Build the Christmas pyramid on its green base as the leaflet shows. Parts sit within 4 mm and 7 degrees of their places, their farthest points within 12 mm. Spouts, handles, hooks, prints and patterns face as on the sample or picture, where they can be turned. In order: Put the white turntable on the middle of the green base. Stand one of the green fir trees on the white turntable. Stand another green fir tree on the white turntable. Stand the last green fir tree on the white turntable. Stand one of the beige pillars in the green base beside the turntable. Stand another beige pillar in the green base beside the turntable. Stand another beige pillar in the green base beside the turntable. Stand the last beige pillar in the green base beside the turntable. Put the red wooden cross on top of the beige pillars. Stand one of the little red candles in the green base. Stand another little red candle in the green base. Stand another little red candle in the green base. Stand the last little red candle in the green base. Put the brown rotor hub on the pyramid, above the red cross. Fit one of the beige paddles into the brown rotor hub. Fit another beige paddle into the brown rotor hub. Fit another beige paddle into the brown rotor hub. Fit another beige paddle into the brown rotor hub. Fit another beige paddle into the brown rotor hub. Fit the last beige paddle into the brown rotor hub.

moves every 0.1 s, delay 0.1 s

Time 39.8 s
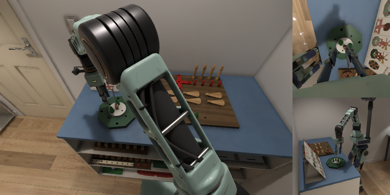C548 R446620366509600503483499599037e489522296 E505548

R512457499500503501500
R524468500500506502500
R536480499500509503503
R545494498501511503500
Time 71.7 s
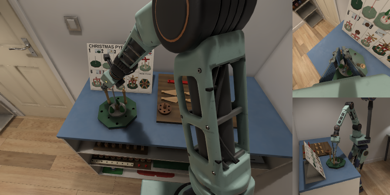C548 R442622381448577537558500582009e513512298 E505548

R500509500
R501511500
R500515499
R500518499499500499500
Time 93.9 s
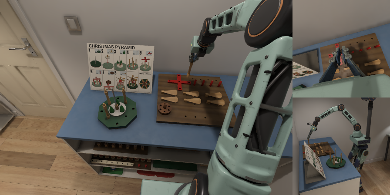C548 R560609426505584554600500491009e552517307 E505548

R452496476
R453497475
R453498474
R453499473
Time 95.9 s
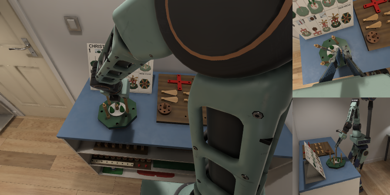C548 R468619361505584554600500491009e512503277 E505548

hold
hold
R501500500
hold
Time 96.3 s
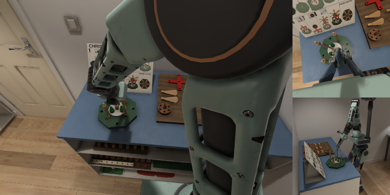C548 R467620360504585553600501491009e511503277 E505548

R500501500
R500503500
R500505500
R500506500
R500506500
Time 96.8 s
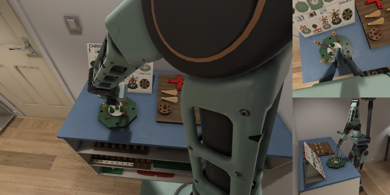C548 R467622360504585553600501491009e510504278 E505548

R500509500
R500511500
R500515500500500500500
R501517500
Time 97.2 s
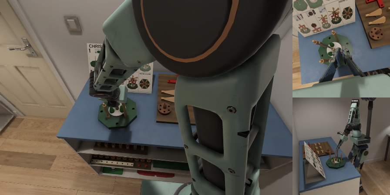C548 R467625360504584554600501491009e508505280 E505548

R501518500
R500515500
R500515499
hold
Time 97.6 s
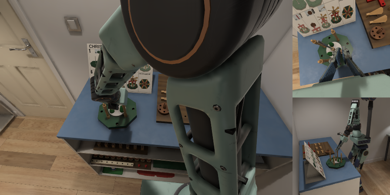C548 R466627361504583555600501491009e506506281 E505548

R501515500
hold
hold
R501511500
R500507500
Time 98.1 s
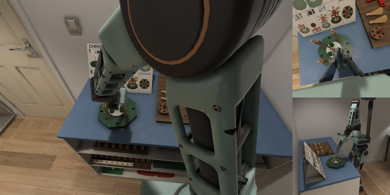C548 R467627361504583555600501491009e507505280 E505548

R500503500
R500500500
R500499500
hold
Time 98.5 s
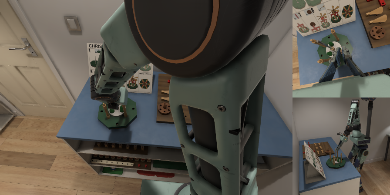C548 R467627360504584554600501491009e508505280 E505548

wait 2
R501499501
hold
R500499501500500500515
R500499500
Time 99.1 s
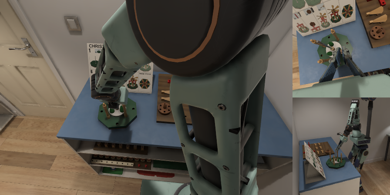C548 R467627360504585553600501491009e508505280 E505548

hold
hold
hold
hold
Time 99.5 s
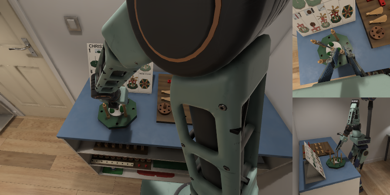C548 R467626360504584553600501491024e508505280 E505548

R500495500
R500488500
R502478502
R506473505
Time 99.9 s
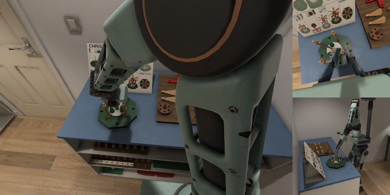C548 R468621361504584553600501491024e511504278 E505548

R516475512499500500500
R525485519497500500514
R534497526496501500500
R539507529496501501500
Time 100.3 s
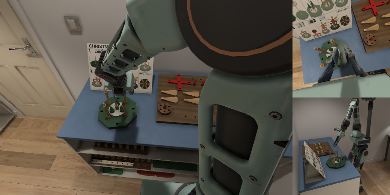C548 R478614368504586550600500491031e517502277 E505548

R542513531497500501500
R541515530497500500500
R540515529496500500500
R541516530496500500500
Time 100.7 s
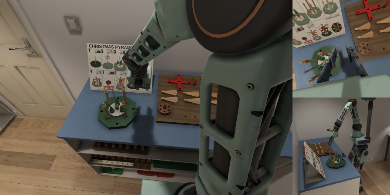C548 R496620381504589545600501490038e522505287 E505548

R542517531496500500500
R541516530496500500500
R540516529497500500500
R541516530497500500500
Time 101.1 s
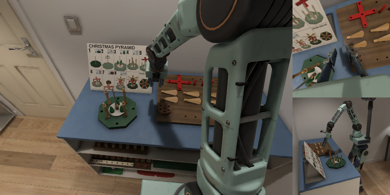C548 R514628395504592539600500490038e529510300 E505548

R541516530497500501500
R541516530496500501500
R541516530496500500500
R541516531497500500500
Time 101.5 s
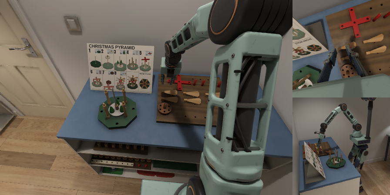C548 R532635408503594533600500490038e540520313 E505548

R540517530497501500500
R539516529497501500500
R534516525497500500500
R528516520498500500500
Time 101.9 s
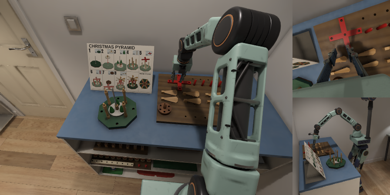C548 R549642421503596527599500490038e549534324 E505548

R518514513
R508510507500500500500
R503505503
hold
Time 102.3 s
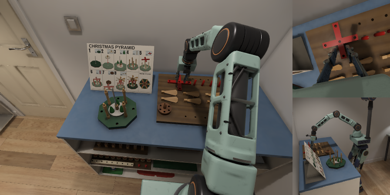C548 R554646425502597526599500490038e552540328 E505548

hold
hold
hold
R500502500
R499505501
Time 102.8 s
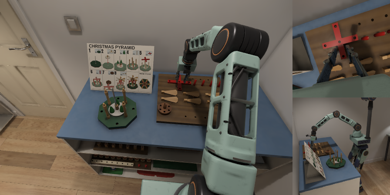C548 R554646425503597526599500490038e552540328 E505548

R499511501
R499515502
R500515501
R500513500
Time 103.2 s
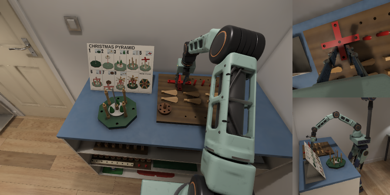C548 R554651425503597526599500490038e552543330 E505548

R500509500
R500506500
hold
hold
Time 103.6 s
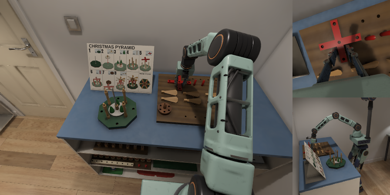C548 R554655425503597526599500489038e552544331 E505548

R500500500
hold
R500500500500500500462
hold
hold
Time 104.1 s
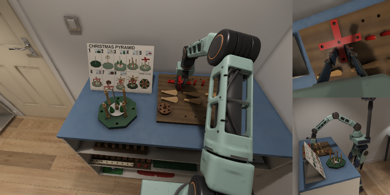C548 R554655425503597526599500489026e552544331 E505548

hold
hold
hold
R500494500
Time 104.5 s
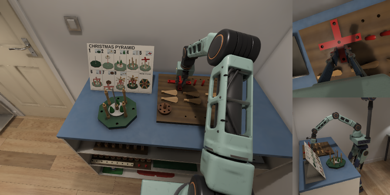C548 R554655425503597526599500490025e552544331 E505548

R499487500
R498475498
R495465495500498500500
R487459487500495500500
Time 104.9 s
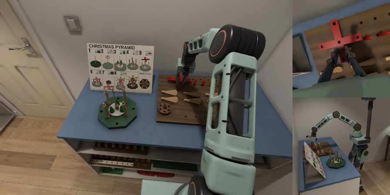C548 R553645424502596526600500491025e551538327 E505548

R479460479500493500500
R471464471500491500500
R467471467499490500500
R465476466499489500500e496472472
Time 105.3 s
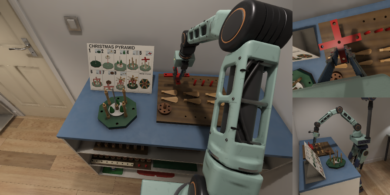C548 R541629412499596527600500504025e548523315 E505548

R463478465499488500500e496475472
R462479465499487501500e493477472
R461481466499488501500e491480473
R460482468499487501500
